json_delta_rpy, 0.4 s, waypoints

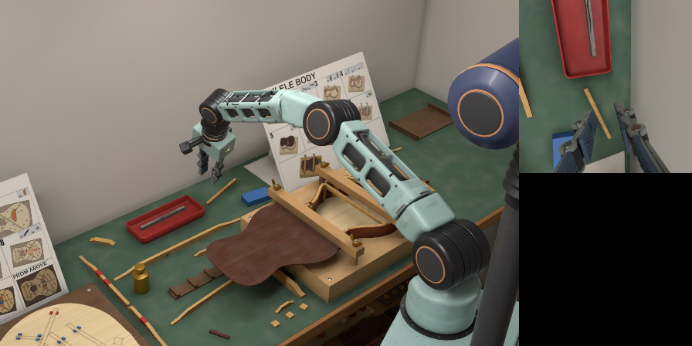R 742 -313 54, 27 -27 -92, 93 -17 32, 30. Base. Camera -154 1111 1216, 38 -73 -57, -88 -47 1

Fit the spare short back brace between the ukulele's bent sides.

{"arm": {"position": {"x": -27.2, "y": -54.8, "z": -10.4}, "rotation": {"roll": -4.4, "pitch": 4.1, "yaw": 2.2}}, "base": {"forward": -0.1, "left": -0.1, "turn_left": 0.0}}
